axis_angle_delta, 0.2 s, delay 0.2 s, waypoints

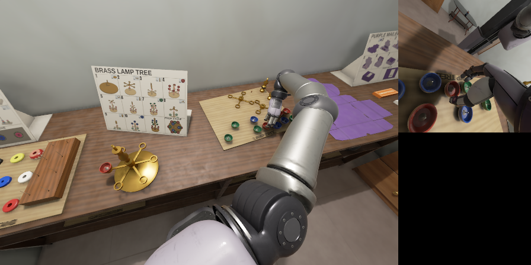R 302 -554 61, 0 0 -100, -60 80 0, 47, tips 13 9 105, 20 69 105, 5 69 105, -9 33 55. Base. Head -31 54. Camera 113 -40 558, 51 -30 -81, -51 -86 0

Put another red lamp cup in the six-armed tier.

position: 0.1 0.0 -2.0; rotation: 0.02 -0.01 1.00 3.4; gripper: 4.0; thumb: 0.0 0.4 0.0; index: 0.0 -0.5 0.0; middle: 0.0 -0.5 0.0; ring: 0.0 0.0 -0.1
base: 0.0 0.0 0.0
